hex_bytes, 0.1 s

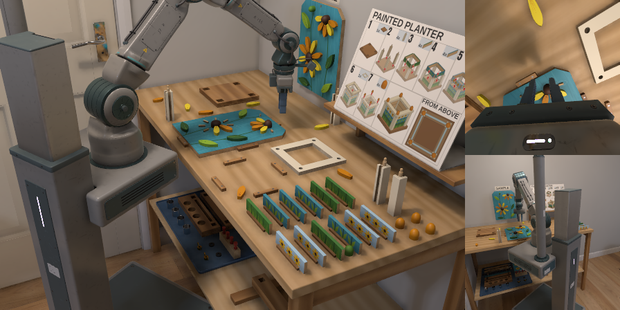R 159 660 1538, 0 100 0, 1 0 -100, 27. Base. Camera 739, 0 48 88, 100 1 0

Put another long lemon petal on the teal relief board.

8FB81A8107FC80972DB85800800800
